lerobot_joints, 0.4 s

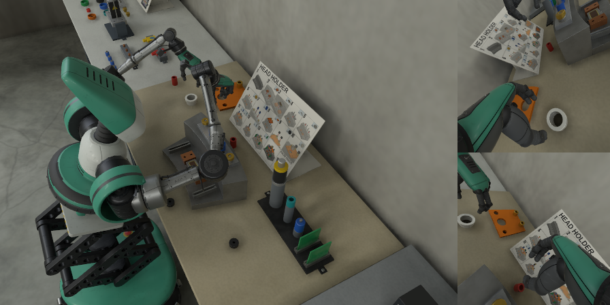R joints 117 14 -62 87 68 -94 42, 577 59 222, -1 0 -100, 90 43 -1, 36, tips 15 21 124, 24 72 125, 6 72 125, -10 40 66, -22 39 60. L joints 82 63 -32 88 99 -92 -37, 575 338 119, 0 1 -100, -53 85 1, 63, tips 15 -8 124, 24 -86 125, 6 -86 125, -10 -41 65, -22 -40 59. Torso joints 91. Base. Camera 80 -980 1168, 31 60 -74, 89 -46 -1
{"right_j1.pos": 117.1, "right_j2.pos": 14.1, "right_j3.pos": -61.6, "right_j4.pos": 87.0, "right_j5.pos": 68.5, "right_j6.pos": -94.2, "right_j7.pos": 42.3, "right_grip.pos": 38, "right_thumb_x.pos": 15.3, "right_thumb_y.pos": 21.1, "right_thumb_z.pos": 124.3, "right_index_x.pos": 23.6, "right_index_y.pos": 72.0, "right_index_z.pos": 125.3, "right_middle_x.pos": 5.9, "right_middle_y.pos": 72.3, "right_middle_z.pos": 124.9, "right_ring_x.pos": -10.1, "right_ring_y.pos": 40.0, "right_ring_z.pos": 66.0, "right_little_x.pos": -21.6, "right_little_y.pos": 38.9, "right_little_z.pos": 59.6, "left_j1.pos": 81.6, "left_j2.pos": 63.3, "left_j3.pos": -32.0, "left_j4.pos": 88.2, "left_j5.pos": 98.8, "left_j6.pos": -92.3, "left_j7.pos": -37.0, "left_grip.pos": 66, "left_thumb_x.pos": 14.6, "left_thumb_y.pos": -7.8, "left_thumb_z.pos": 124.3, "left_index_x.pos": 23.8, "left_index_y.pos": -86.0, "left_index_z.pos": 125.4, "left_middle_x.pos": 6.5, "left_middle_y.pos": -85.9, "left_middle_z.pos": 125.4, "left_ring_x.pos": -10.1, "left_ring_y.pos": -40.7, "left_ring_z.pos": 65.5, "left_little_x.pos": -21.8, "left_little_y.pos": -39.5, "left_little_z.pos": 59.3, "t1.pos": 90.9, "forward.pos": 0.0, "left.pos": 0.0, "turn_left.pos": 0.0}

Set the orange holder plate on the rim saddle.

{"right_j1.pos": 117.0, "right_j2.pos": 14.1, "right_j3.pos": -61.6, "right_j4.pos": 87.0, "right_j5.pos": 68.5, "right_j6.pos": -94.2, "right_j7.pos": 42.2, "right_grip.pos": 38, "right_thumb_x.pos": 15.4, "right_thumb_y.pos": 21.2, "right_thumb_z.pos": 124.3, "right_index_x.pos": 23.6, "right_index_y.pos": 72.0, "right_index_z.pos": 125.3, "right_middle_x.pos": 5.9, "right_middle_y.pos": 72.8, "right_middle_z.pos": 124.9, "right_ring_x.pos": -10.1, "right_ring_y.pos": 40.1, "right_ring_z.pos": 65.3, "right_little_x.pos": -21.0, "right_little_y.pos": 38.9, "right_little_z.pos": 58.9, "left_j1.pos": 80.0, "left_j2.pos": 65.5, "left_j3.pos": -34.0, "left_j4.pos": 95.2, "left_j5.pos": 84.3, "left_j6.pos": -82.1, "left_j7.pos": -8.5, "left_grip.pos": 74, "left_thumb_x.pos": 14.6, "left_thumb_y.pos": -3.7, "left_thumb_z.pos": 124.3, "left_index_x.pos": 23.5, "left_index_y.pos": -89.4, "left_index_z.pos": 125.3, "left_middle_x.pos": 6.5, "left_middle_y.pos": -89.5, "left_middle_z.pos": 125.4, "left_ring_x.pos": -10.1, "left_ring_y.pos": -40.7, "left_ring_z.pos": 65.5, "left_little_x.pos": -21.6, "left_little_y.pos": -39.5, "left_little_z.pos": 59.4, "t1.pos": 90.9, "forward.pos": 0.0, "left.pos": 0.0, "turn_left.pos": 0.0}
